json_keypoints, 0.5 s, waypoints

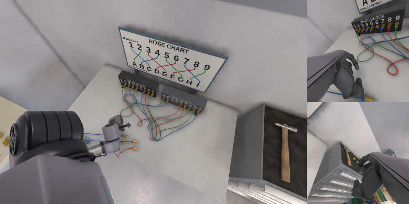R 406 -311 296, 48 -15 -87, 87 20 44, 12, tips 16 27 109, 23 66 110, 5 44 74, -11 40 66, -27 37 59. L 153 382 78, 13 -12 -98, -10 -99 10, 12, tips 15 -27 109, 23 -66 110, 5 -44 74, -11 -40 66, -27 -38 59. Base. Head 59 62. Camera 193 55 896, 24 40 -88, 86 -51 0
{"right": {"points": [348.8, -292.3, 399.5, 392.0, -314.0, 288.5, 420.2, -307.5, 302.8], "thumb": [15.7, 27.5, 108.6], "index": [22.6, 65.9, 109.9], "middle": [5.0, 43.6, 74.0], "ring": [-11.3, 40.1, 66.1], "little": [-27.0, 37.4, 59.2]}, "left": {"points": [137.0, 396.3, 196.1, 151.6, 366.3, 79.7, 154.7, 398.4, 76.3], "thumb": [15.1, -27.4, 108.5], "index": [22.6, -65.9, 109.8], "middle": [5.0, -43.8, 73.7], "ring": [-11.3, -39.9, 65.6], "little": [-27.1, -37.6, 59.3]}, "base": [0.0, 0.0, 0.000], "head": [1.033, 1.083]}

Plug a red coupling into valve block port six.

{"right": {"points": [348.5, -292.5, 399.3, 391.7, -314.3, 288.3, 420.0, -307.7, 302.7], "thumb": [15.8, 27.3, 108.6], "index": [23.2, 65.9, 109.9], "ring": [-11.4, 40.1, 65.7], "little": [-27.0, 37.6, 58.6]}, "left": {"points": [81.7, 352.5, 175.4, 89.8, 332.0, 56.4, 101.9, 362.2, 56.4], "thumb": [15.2, -27.2, 108.6], "index": [22.2, -66.0, 109.7], "middle": [5.0, -43.9, 73.6], "ring": [-11.5, -39.8, 65.8], "little": [-27.4, -38.0, 59.6]}, "base": [-0.3, 0.1, 0.000], "head": [1.030, 1.083]}
